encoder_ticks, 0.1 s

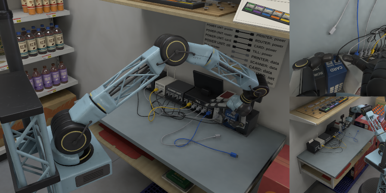R joints 7 51 -14 70 35 75 -139, 850 -103 87, -5 42 -91, -29 86 41, 24, tips 0 -25 158, 30 125 157, 0 23 160, -30 123 158. Torso joints 456. Base. Camera -126 -818 851, 47 73 -49, 85 -53 2
2130,2629,1883,2841,2449,2899,464,24,0,-25,158,30,125,157,0,23,160,-30,123,158,456,0,0,2048

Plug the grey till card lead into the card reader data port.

2075,2562,1836,2988,2457,2757,497,25,0,-25,158,30,124,157,0,22,160,-30,125,157,456,0,0,2048
